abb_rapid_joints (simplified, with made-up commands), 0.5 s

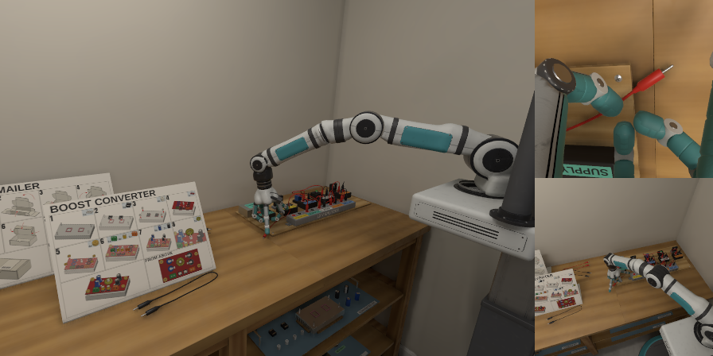R joints -30 75 45 -4 70 2, 656 333 62, -11 -14 -98, 85 49 -17, 16, tips 0 -15 129, 108 -35 133, 9 13 130, -9 13 130, -111 -36 131. Torso joints 814. Base. Camera -203 1024 570, 76 -59 -28, -60 -80 4
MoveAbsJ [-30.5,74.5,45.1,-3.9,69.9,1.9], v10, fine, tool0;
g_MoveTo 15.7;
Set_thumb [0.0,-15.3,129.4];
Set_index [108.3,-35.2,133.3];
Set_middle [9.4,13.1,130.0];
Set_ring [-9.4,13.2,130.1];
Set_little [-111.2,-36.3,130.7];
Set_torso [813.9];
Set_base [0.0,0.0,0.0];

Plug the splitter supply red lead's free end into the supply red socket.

MoveAbsJ [-31.9,82.7,33.5,-2.6,74.2,8.0], v100, fine, tool0;
g_MoveTo 20.9;
Set_thumb [0.0,-18.7,132.7];
Set_index [111.5,-36.2,131.2];
Set_middle [11.1,14.5,132.7];
Set_ring [-11.1,14.7,132.8];
Set_little [-113.1,-36.3,128.9];
Set_base [0.0,-0.2,0.0];
